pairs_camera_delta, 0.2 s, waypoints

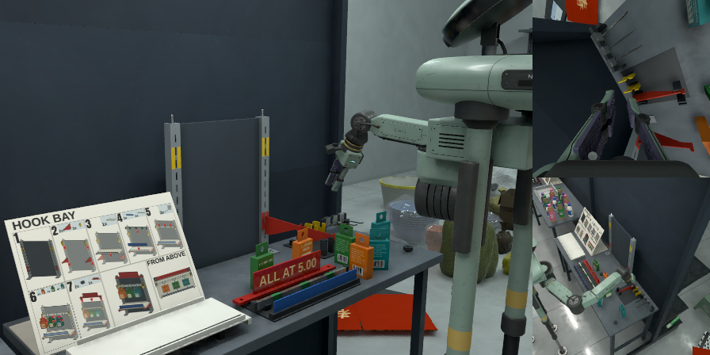R 232 21 1797, -32 81 50, 19 57 -80, 20. Base. Camera 575, 0 -98 -19

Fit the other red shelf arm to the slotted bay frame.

position x=-21 y=-1 z=-17 rotation rx=+6.2 ry=-16.7 rz=-10.8 | base forward=+0 left=+0 turn_left=+0.0
